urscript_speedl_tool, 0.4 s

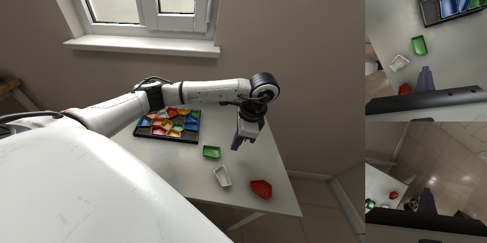R 485 254 -17, 0 100 0, 24 0 -97, 0. L 199 449 300, 0 100 0, 27 0 96, 0. Base. Head 40 46. Camera 516, 0 72 69, 100 0 0

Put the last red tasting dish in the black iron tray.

speedl(in_tool([0.000, 0.000, 0.000, 0.00, 0.00, 0.00]), a=5) # right
rq_move(255) # right
speedl(in_tool([-0.182, -0.183, 0.012, 0.00, 0.01, 0.08]), a=5) # left
rq_move(249) # left
set_base([0.000, 0.000, 0.000])
set_head([0.00, 0.00])
